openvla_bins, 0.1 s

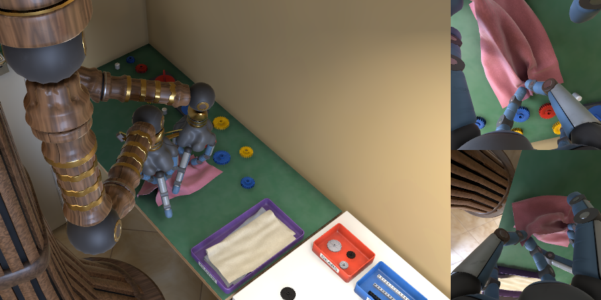R -198 85 1804, 0 58 82, 95 -25 17, 0, tips 0 -9 177, 115 0 177, -1 10 177, -124 0 174. L -112 29 1933, -15 64 76, -95 -31 7, 3, tips 0 11 179, 144 0 159, 0 -12 179, -144 0 159. Base. Camera 2297, 3 -66 -75

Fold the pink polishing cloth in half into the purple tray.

128 128 128 128 128 128 0 128 128 128 128 128 128 128 128 128 128 128 128 128 128 128 128 128 128 0 128 128 128 128 128 128 128 127 128 128 128 128 128 128 128
